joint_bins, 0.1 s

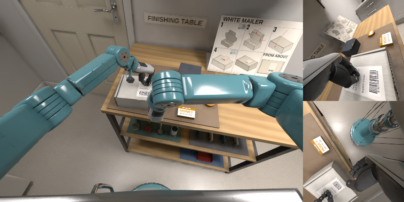R joints 71 21 -85 119 48 -89 -87, 426 -18 980, 84 14 -53, -55 11 -83, 18, tips 15 30 124, 21 63 126, 4 64 126. L joints 63 8 -58 54 64 -56 -27, 593 10 902, 1 0 -100, -52 85 -1, 0, tips 14 -41 123, 22 -50 125, 4 -49 125. Torso joints 362. Base. Camera 123 -2 1408, 58 -1 -81, -2 -100 0

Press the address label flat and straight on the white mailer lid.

128 128 128 128 128 128 128 48 128 128 128 128 128 128 128 128 128 126 133 125 138 126 128 135 0 128 128 128 128 128 128 128 128 128 128 128 128 128
